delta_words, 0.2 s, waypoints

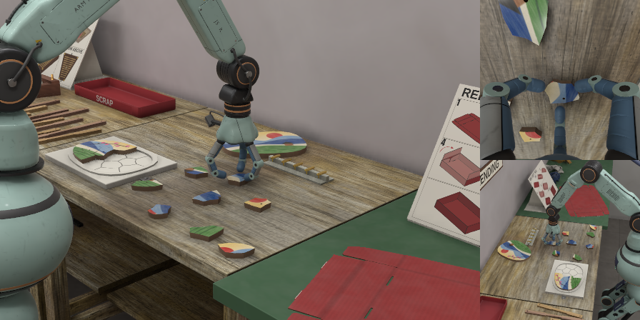R -4 645 1618, 0 100 0, 96 0 28, 50, tips 0 -33 134, 28 16 134, -29 17 134. Base. Camera 660, 0 35 94, 100 -1 0

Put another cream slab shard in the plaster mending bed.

R down 7 tipaway 0 open 1t500500500i500500500m500500500
